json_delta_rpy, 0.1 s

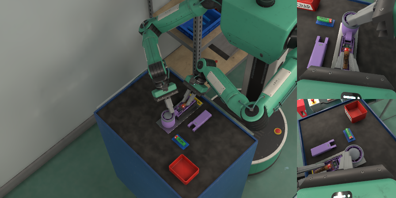R 556 -139 1054, 28 59 -76, 92 -40 3, 0. L 456 -125 1017, 63 -9 -77, -14 -99 0, 17. Camera 1341 544 2788, -37 -39 -84, -63 77 -8

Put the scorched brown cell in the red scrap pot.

{"left": {"position": {"x": 0.1, "y": -0.1, "z": 5.4}, "grip": 0.00}}
